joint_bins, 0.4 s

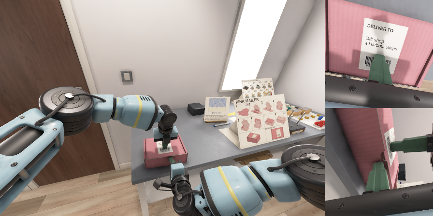R joints 116 8 -127 107 -3 -74 32, 550 47 58, 89 35 -30, 28 11 95, 0. L joints 132 12 -122 73 107 -67 76, 607 90 84, 9 4 -99, 36 -93 0, 0. Torso joints 399. Base. Camera 206 19 531, 86 18 -47, 20 -98 0

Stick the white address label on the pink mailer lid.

128 128 128 128 128 128 128 1 136 130 129 140 130 126 136 100 128 128 128 128
